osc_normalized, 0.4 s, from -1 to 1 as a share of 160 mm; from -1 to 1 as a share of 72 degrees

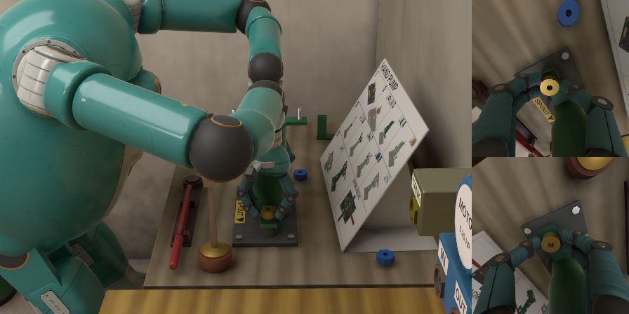R 405 -103 66, 1 1 -100, -94 34 0, 28, tips 0 -23 146, 12 22 146, -12 22 146. L 404 68 65, 1 2 -100, 87 -50 0, 28, tips 0 24 145, 12 -21 146, -12 -21 146. Base. Camera 437 -1281 757, -7 90 -44, 100 6 -4

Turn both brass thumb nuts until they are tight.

[0.001, 0.006, -0.001, -0.003, -0.006, 0.629, 0.59, 0.000, 0.021, 0.000, 0.000, -0.021, 0.000, 0.000, -0.026, 0.000, 0.003, 0.006, -0.002, -0.008, -0.009, 0.636, 0.58, 0.000, -0.027, 0.000, 0.000, 0.026, 0.000, 0.000, 0.026, 0.000, 0.000, 0.000, 0.000]
